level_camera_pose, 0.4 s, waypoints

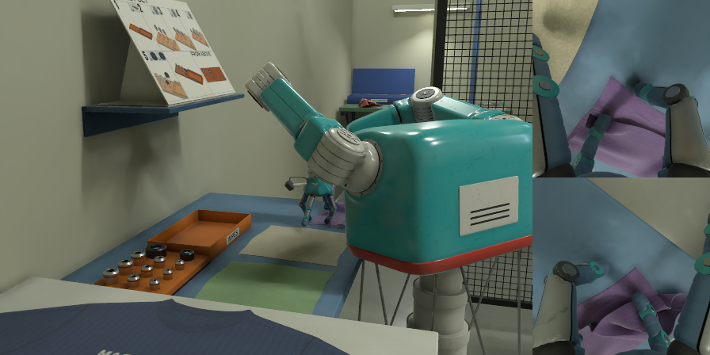R 228 474 1738, 0 100 0, 87 0 -49, 41, tips 0 -27 123, 96 0 108, 0 28 123, -92 0 112. L 148 473 1563, 1 100 0, -87 1 49, 41, tips 0 28 123, 93 0 111, 0 -27 123, -92 0 112. Base. Camera 488, 0 22 98, 100 1 0
R557618684500600500587500451041t500500500i500500500m500500500r500500500 L537618641501600500413501549041t500500500i500500500m500500500r500500500 B500500500

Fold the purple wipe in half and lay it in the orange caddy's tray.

R556619685500600500587500451042i500500499r496500496 Li503500497m500501500r496500496
